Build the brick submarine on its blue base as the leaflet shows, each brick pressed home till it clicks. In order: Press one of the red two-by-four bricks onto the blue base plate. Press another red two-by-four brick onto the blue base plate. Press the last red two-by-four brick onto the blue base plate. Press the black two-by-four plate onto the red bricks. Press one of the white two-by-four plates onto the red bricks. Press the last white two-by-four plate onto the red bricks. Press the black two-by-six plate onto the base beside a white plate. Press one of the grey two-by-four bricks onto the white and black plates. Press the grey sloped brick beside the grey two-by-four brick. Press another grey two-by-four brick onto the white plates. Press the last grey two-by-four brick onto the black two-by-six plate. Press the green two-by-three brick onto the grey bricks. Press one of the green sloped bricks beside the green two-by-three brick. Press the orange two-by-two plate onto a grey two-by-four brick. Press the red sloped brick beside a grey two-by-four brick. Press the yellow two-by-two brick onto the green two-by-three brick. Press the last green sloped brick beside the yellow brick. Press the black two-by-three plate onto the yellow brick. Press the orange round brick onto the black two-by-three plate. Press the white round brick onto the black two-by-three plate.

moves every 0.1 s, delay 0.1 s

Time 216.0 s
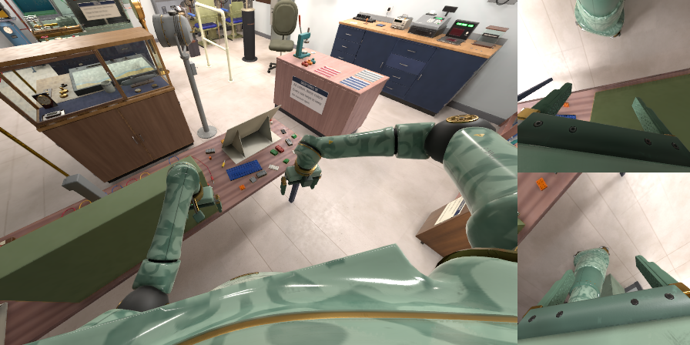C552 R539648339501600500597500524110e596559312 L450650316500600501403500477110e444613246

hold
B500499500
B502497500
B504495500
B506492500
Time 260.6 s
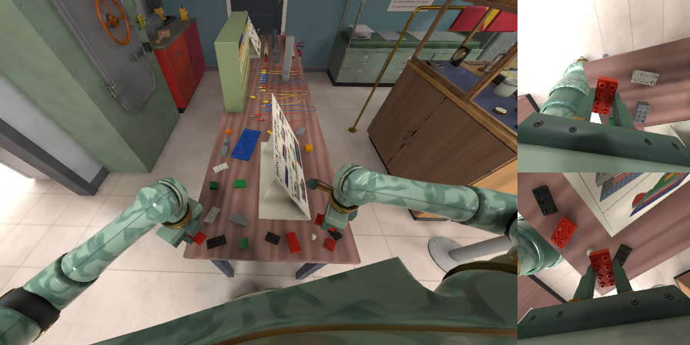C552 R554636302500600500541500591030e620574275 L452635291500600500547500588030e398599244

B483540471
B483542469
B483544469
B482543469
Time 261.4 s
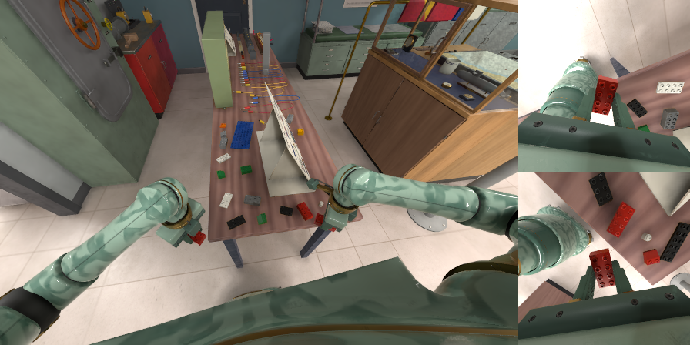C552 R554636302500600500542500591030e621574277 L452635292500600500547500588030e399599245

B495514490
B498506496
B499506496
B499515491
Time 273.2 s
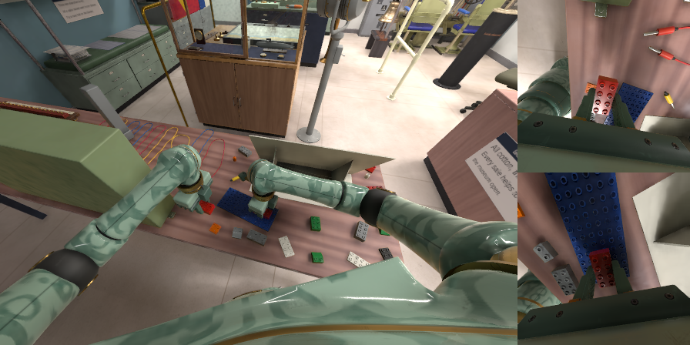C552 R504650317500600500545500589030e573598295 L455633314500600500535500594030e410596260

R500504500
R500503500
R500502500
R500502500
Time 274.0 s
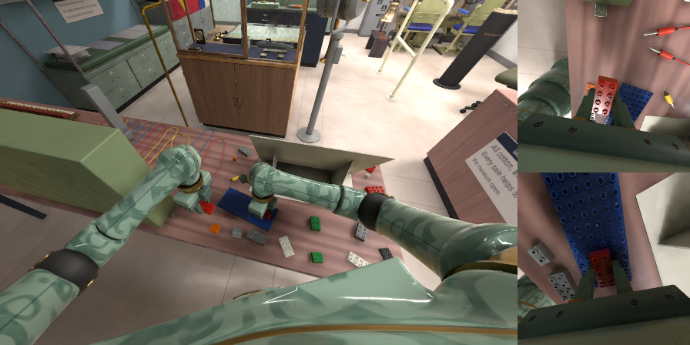C552 R504653317500600500545500589030e572599294 L455633314500600500535500594030e410596260

R501513499
R501513499
R501512499
R501508499
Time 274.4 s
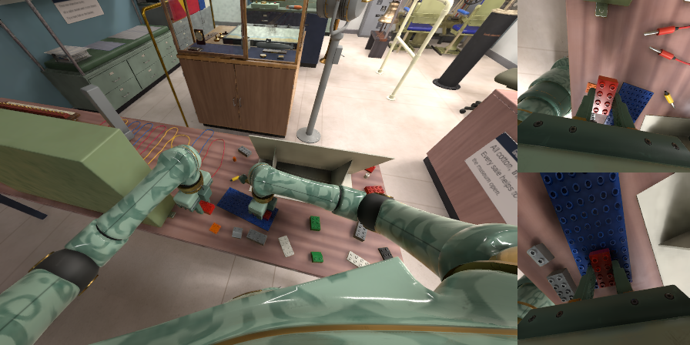C552 R504654318500600500545500589030e572599295 L455633314500600500535500594030e410596260

R501503499
R501502499
hold
hold
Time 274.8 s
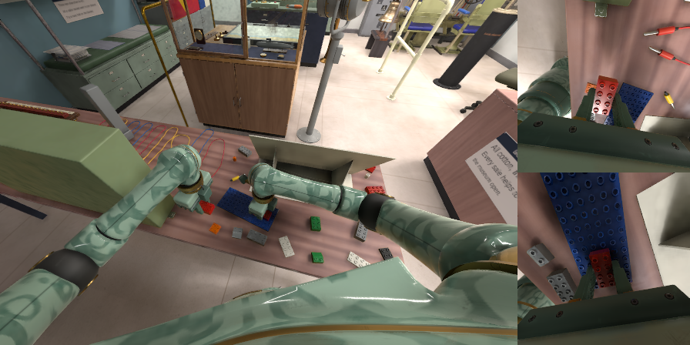C552 R504654317500600500545500589030e573599294 L455633314500600500535500594030e410596260

hold
R500500500500500500500
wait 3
R500500500500500500514
hold
hold
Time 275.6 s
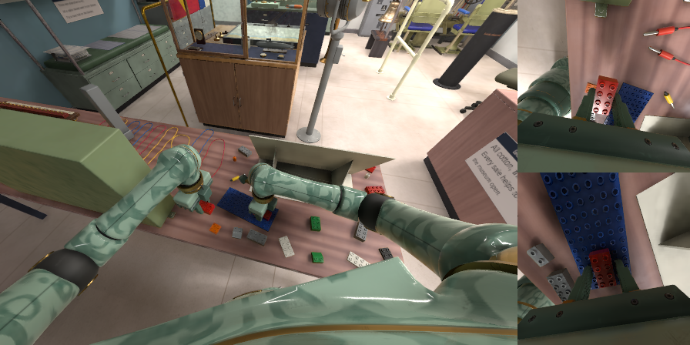C552 R504654317500600500545500589044e573599294 L455633314500600500535500594030e410596260

hold
R500499499
R501492499
R502484499500499499500
R513482494500498499500 L507501501500501500500
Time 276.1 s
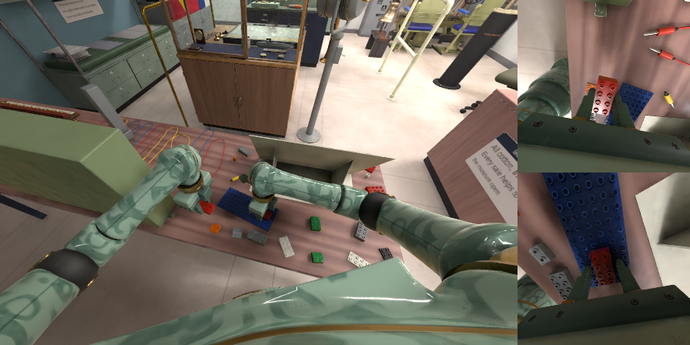C552 R504651317500600500545500589044e573599294 L455633314500600500535500594030e410596260

R528486487500497500505 L515502504500502500500
R542491486500496500500 L524502507500503500500
R549495488500495500500 L531502510500503500500
R551498491499495500500 L536502512500503500500e532501514
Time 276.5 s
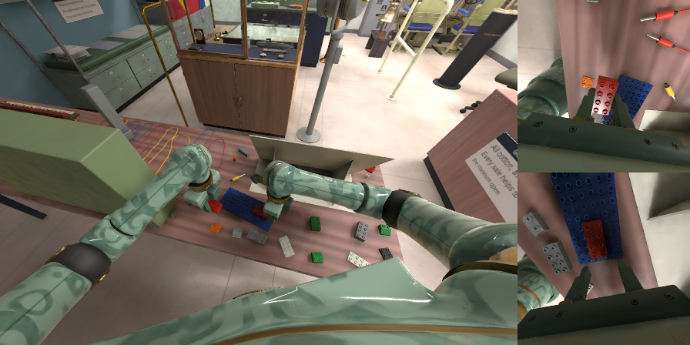C552 R518646313500600501540499592049e584595294 L463634316500600500538500593030e415596263

R552500495499495500500 L539502512501503500500e536501513
R553501497500495499500 L540504512501503500500
R552501498500495499500 L540506512
R551500499500495500500 L534508510501502499500
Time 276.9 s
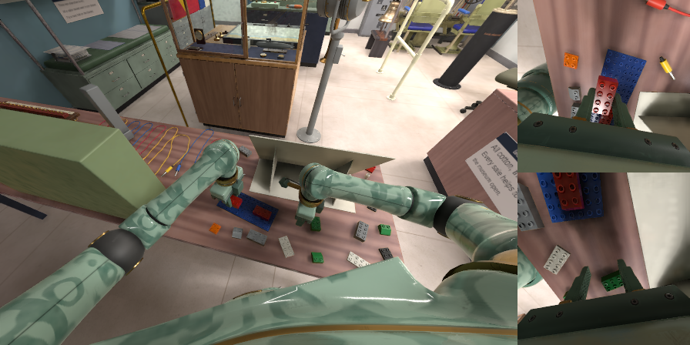C552 R540646311500600501533499594049e605588286 L480635322499600499542501591030e430596269

R551500499500495500500 L525511508501503499500
R552500498500495500500 L515512505501503500500
R552499498500495500500 L507510502501502500500
R552497497500495499500 L503507500
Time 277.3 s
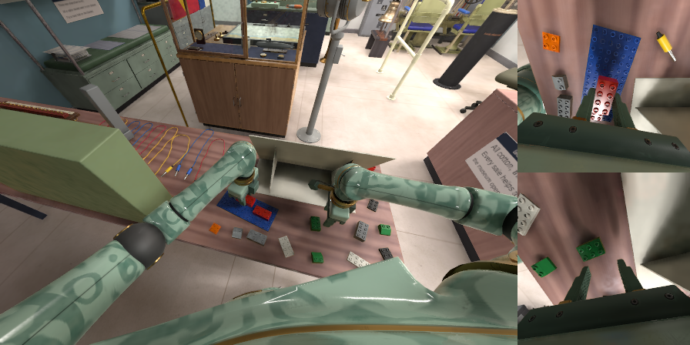C552 R563646310500600500526500597049e622575277 L489640325500600500545500589030e441594272

R551497496500495499500 L500505500
R551496496500495500500 L499503500
R551495496500496500500
R551494497500496500500
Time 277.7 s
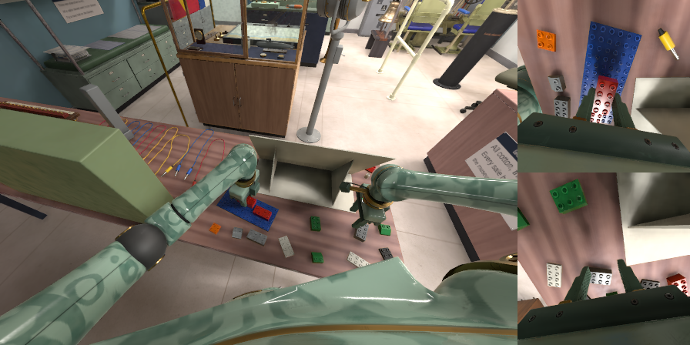C552 R586644309500600501518499598049e632555270 L490642325500600500546500589030e441595271

R551494499500495500500
R548494507500495500500
R546496516500495500500
R538499528500495500500
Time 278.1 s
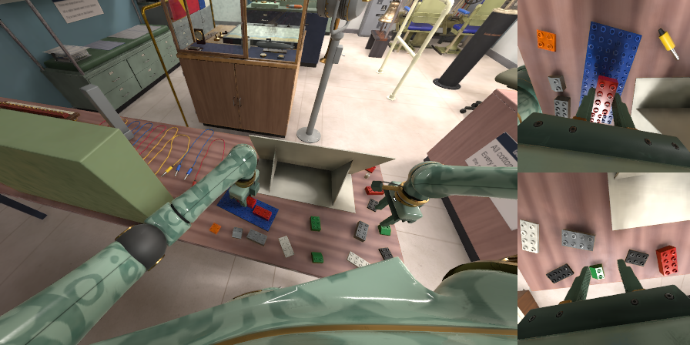C552 R607642311500600500512500599049e635538267 L490642325500600500546500589030e441595272

R529503539500495500500
R519506546500495499500
R513508548500495499500
R508508543500495499500
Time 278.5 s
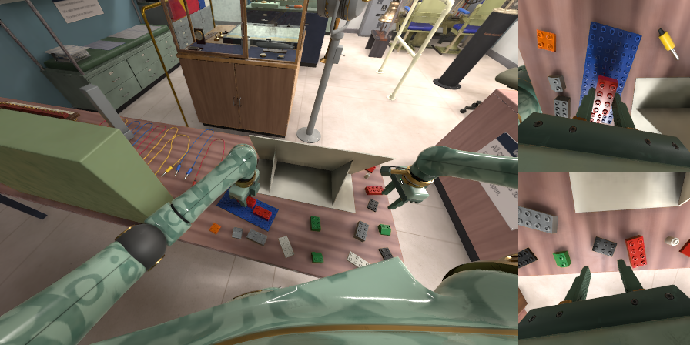C552 R620644331500600500503500600049e633552270 L490642325500600500546500589030e441595271

R505507535500495500500
R503505525501496499500
R501504516501497499500
R500503508
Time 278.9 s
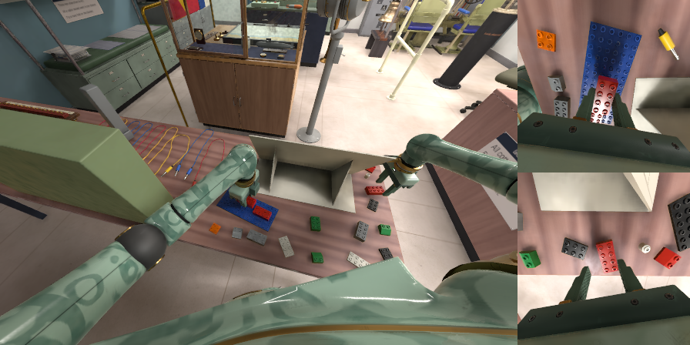C552 R621647343500600500498500600049e627564276 L490642325500600500546500589030e441595271

R499503503
R499503500
hold
hold
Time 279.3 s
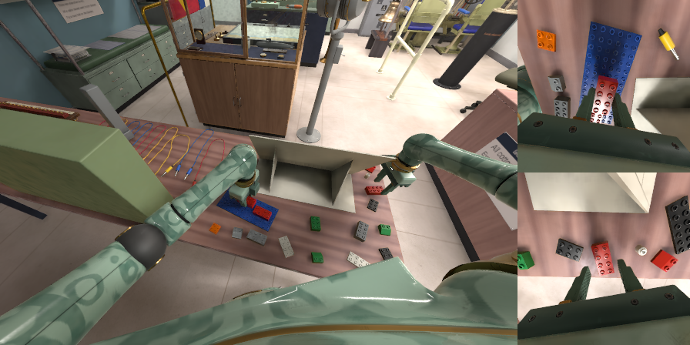C552 R621648344500600500497500600049e626565277 L490642325500600500546500589030e441595271

hold
hold
L499510499499500500500
L498519499
L499518499
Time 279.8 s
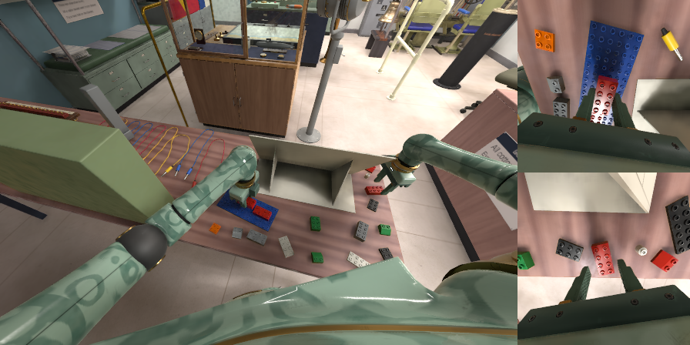C552 R621648344500600500497500600049e626565277 L489645325500600499546501589030e441595271

L500512499
L501508499
L501506499
L501503499
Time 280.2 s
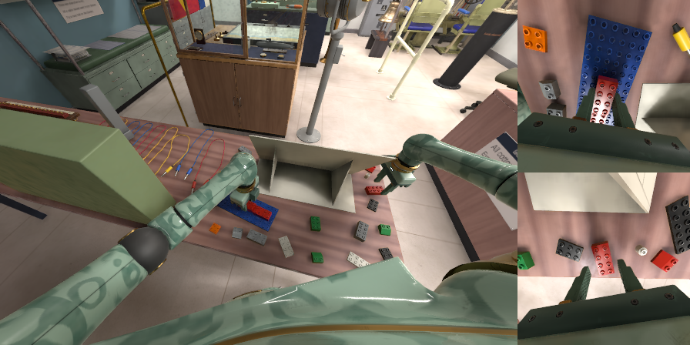C552 R621648343500600500497500600049e626565277 L489651325500600499546501589030e442596270

L501501499
L500501500
R499500500 L500503500
R497502500 L500505500
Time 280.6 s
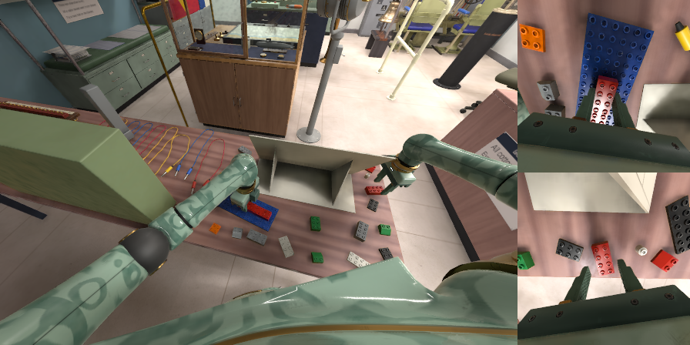C552 R621648344500600500497500600049e626565277 L490652325500600499546501589030e443596270

R495505500 L500508499
R496508501 L500511499
R498510501 L500512499
R499511501 L500512499
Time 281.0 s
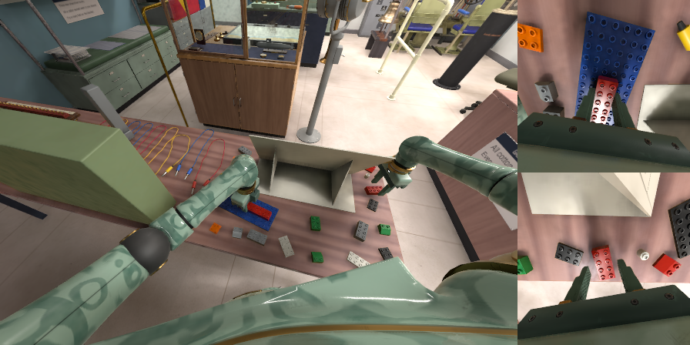C552 R620651344500600500497500600049e626567278 L490653326500600500546500589030e443596271

R500511501
R501508501 L500507499
R500505501 L499503499
R500502501 L500502499
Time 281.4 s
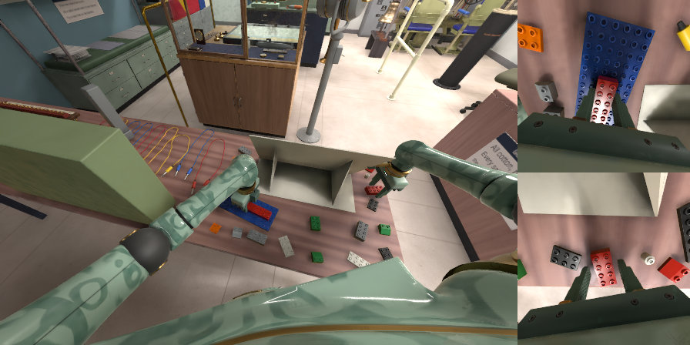C552 R620654344500600500497500600049e624570278 L490652325500600500546500589030e443596270

hold
hold
R500500500500500500460
R500500500500500500460
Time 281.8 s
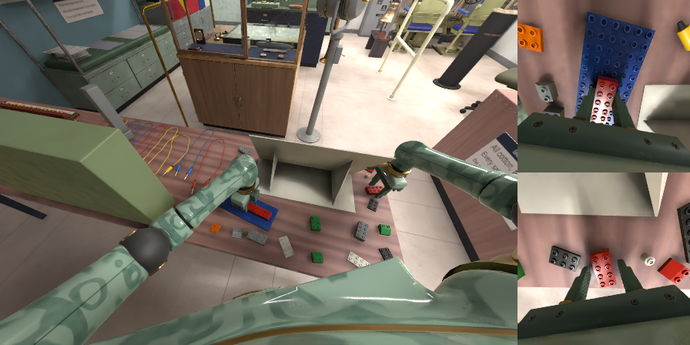C552 R620655344500600500497500600034e624570278 L490652325500600500546500589030e443596270

R500500500500500500466
hold
hold
hold
L500500500
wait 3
L500500499500500500514
hold
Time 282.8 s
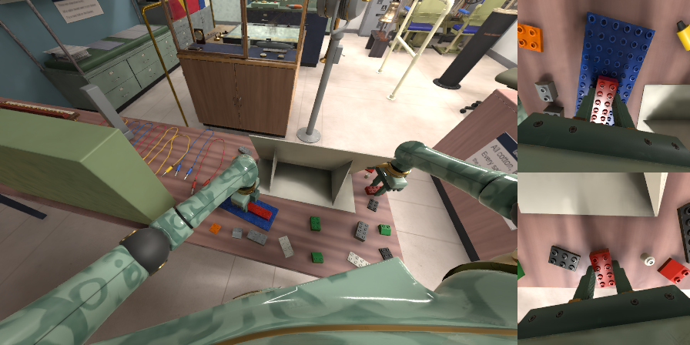C552 R620655344500600500497500600030e624570278 L490652325500600500546500589036e443597270

hold
hold
R500495499 L500496500
R500484499 L500487500
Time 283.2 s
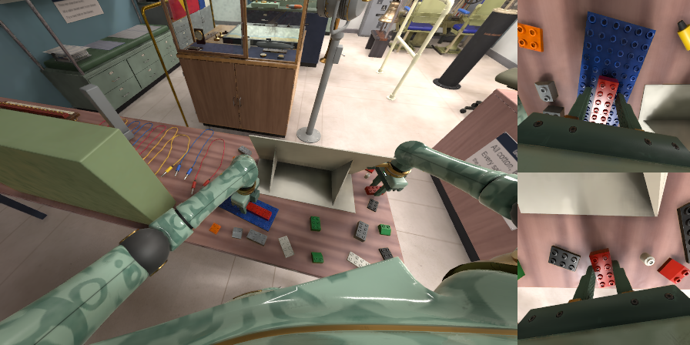C552 R620655344500600500497500600030e624570278 L490652325500600500546500589044e443597270

R500474500 L498478498500501500500
R499470500 L494470495500504499500
R500474492 L490466490500506499505
R501485472500502500500 L484465484500507500500
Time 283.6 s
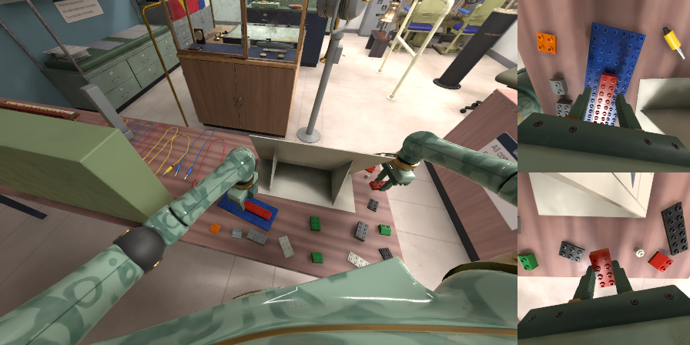C552 R620643342500600500497500600030e628562275 L488640323501600500550499587050e438596270

R499495455500504500500 L478467478500507501500
R494498447500504501500 L474471473499507501500e457488502
R486498446499504501500 L471476470499507500500e451483502
R476498451499505501500 L469482469499507500500e451482497
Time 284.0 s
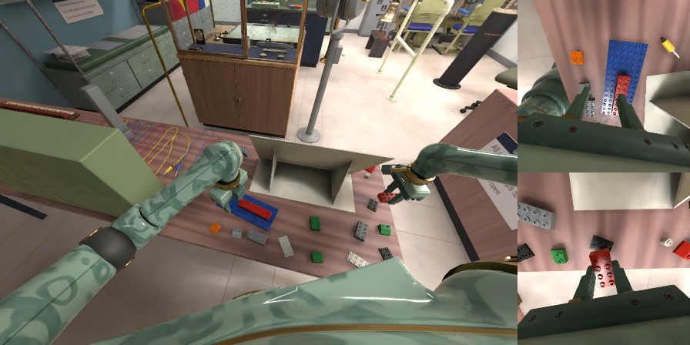C552 R618641325501600501502499600030e634547269 L479628314500600501558499582049e426594270

R465498459499505501500 L468486467499507500500e452482493
R455498471499504500500 L467490465498507500500
R448499484500504500500 L469495467498507500500
R445499495500504501500 L474499473499507500500
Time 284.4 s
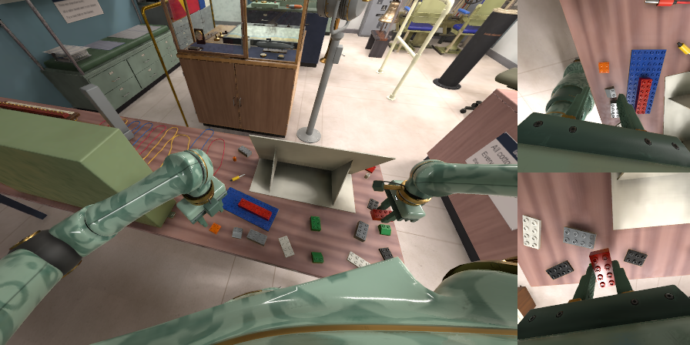C552 R602640309501600500509500600030e635536267 L465623299500600501566499575049e406587266

R445500502500504501500 L481503479499507500500
R446501506500505500500 L488505486499505501500
R446501509500505500500 L493505493499503501500
R446502512500504500500 L497503497
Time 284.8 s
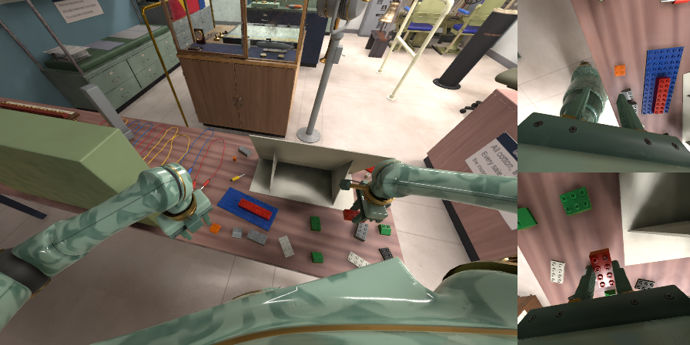C552 R575641311500600500516500599030e630561271 L458624291500600500572500569049e396588257

R446502513500504500500
R446502513500504500500
R446502513500504500500
R447502513500504500500
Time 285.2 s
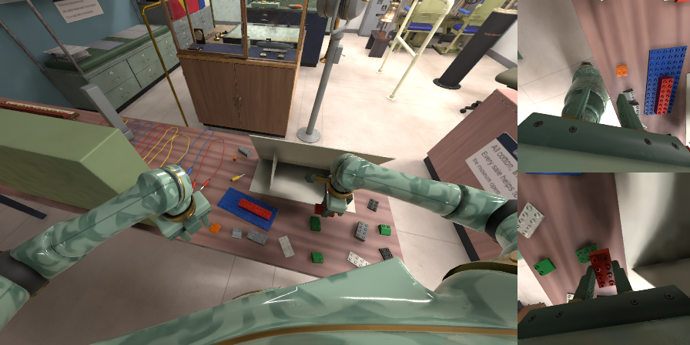C552 R554642316500600500522500598030e619578278 L458625291500600500573500569049e396588257

R447501512501505500500
R446500512501505500500
R446499512500504500500
R446498511500504501500
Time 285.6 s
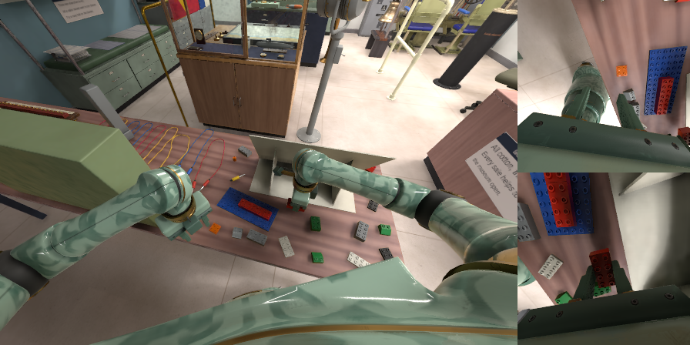C552 R528642322501600500529500596030e594591293 L458625291500600500573500569049e396588257

R446497511501504501500
R446496510501504500500
R447495510500504500500
R446495510500504501500
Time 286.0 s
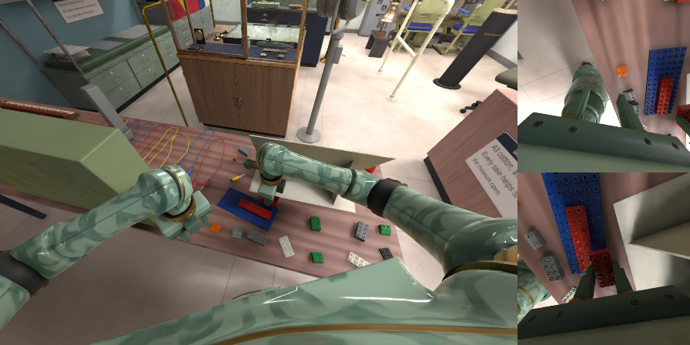C552 R507641326501600500534499594030e577592300 L458625291500600500573500569049e396588257

R447499510500504501500e447499505
R447505510501505501500
R452511509501505501500
R463517508501504501500
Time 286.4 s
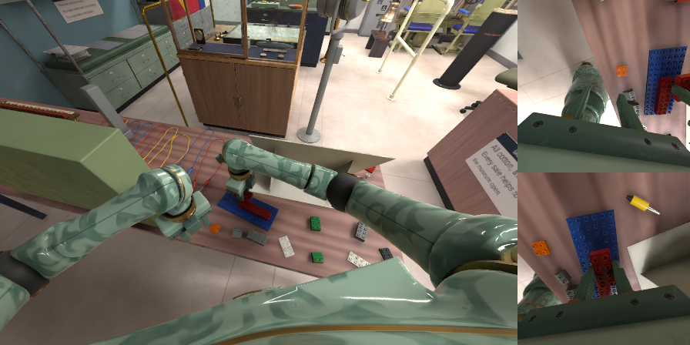C552 R484642330501600500541500591030e553591303 L458625291500600500573500569049e396588257

R477520506501504501500
R488517503
R494512502500502501500
R498508501
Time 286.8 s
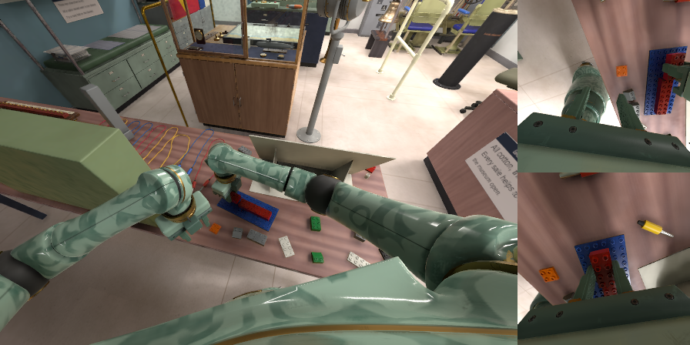C552 R474649332501600501545499589030e539590301 L458625291500600500573500569049e396588257

R500505500
hold
hold
hold
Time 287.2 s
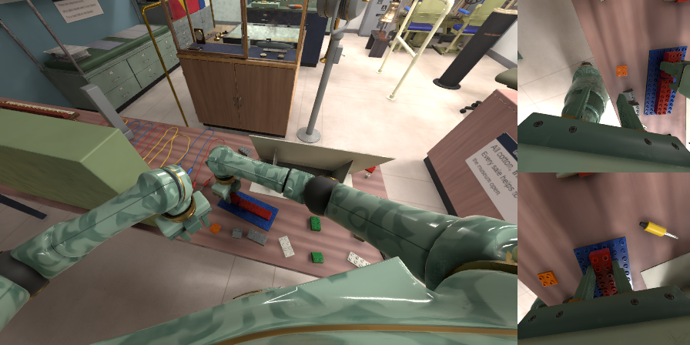C552 R474651332500600500546500589030e538590300 L458625291500600500573500569049e396588257

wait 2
R504501498
R506502497500499500500
R505502498
R501501499
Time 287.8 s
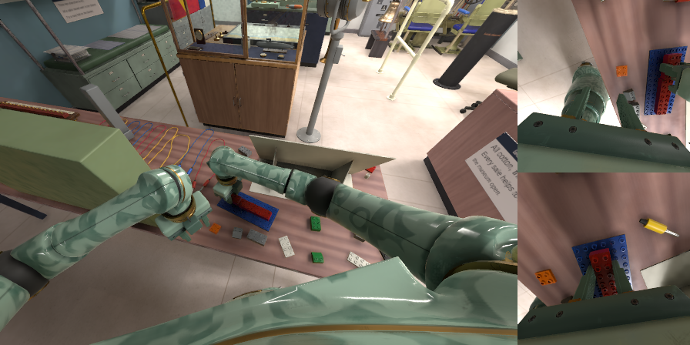C552 R476652332500600500545500589030e540591300 L458625291500600500573500569049e396588257

R500502500
R500503500
R500505500
R500508500
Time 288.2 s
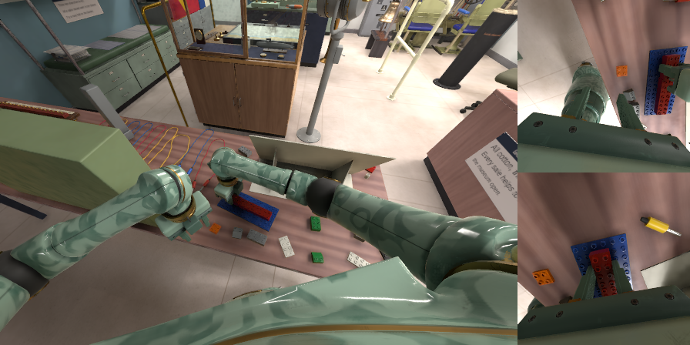C552 R476653332500600500545500589030e540591300 L458625291500600500573500569049e396588257

R500511500
R500513500
hold
hold
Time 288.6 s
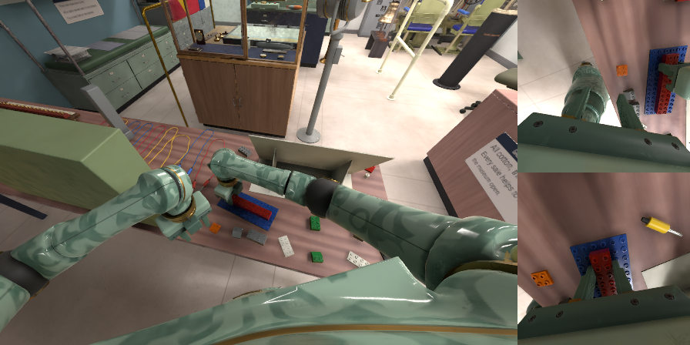C552 R475654333500600501545499589030e539592300 L457625292500600500573500569049e396588258

R501507499
R501503499
R501502499
hold
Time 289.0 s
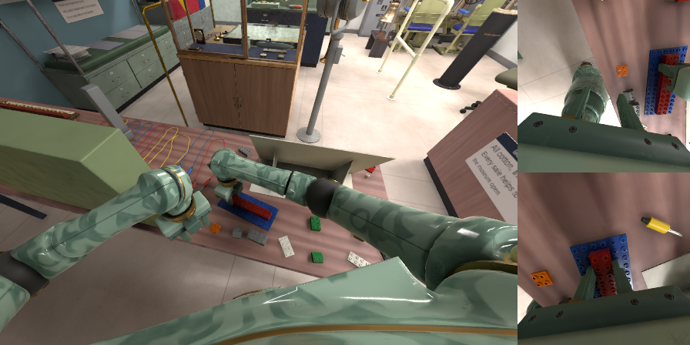C552 R476653332500600501545499589030e540592299 L458625291500600500573500569049e396588257

hold
hold
R500500500500500500500
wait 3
R500500500500500500514
hold
